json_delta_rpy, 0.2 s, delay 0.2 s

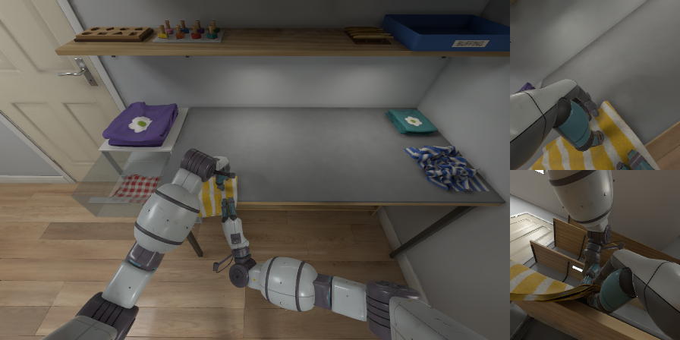R 585 107 811, 98 21 -7, 7 1 100, 1, tips 23 45 153, 31 65 155, 6 66 155. L 683 133 826, -1 -1 -100, -99 11 1, 34, tips 21 -31 153, 30 -85 155, 6 -86 155. Base. Head 0 49. Camera 162 0 1493, 66 0 -75, 0 -100 0

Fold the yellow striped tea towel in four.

{"right": {"grip": 0.13, "thumb": {"thumb_x": -0.5, "thumb_y": -1.0, "thumb_z": -0.1}, "index": {"index_x": 0.4, "index_y": -0.4, "index_z": -0.3}, "middle": {"middle_x": 0.1, "middle_y": 0.1, "middle_z": -0.4}}, "left": {"position": {"x": 0.2, "y": -3.1, "z": -0.8}, "rotation": {"roll": 0.0, "pitch": 0.0, "yaw": -0.5}}}
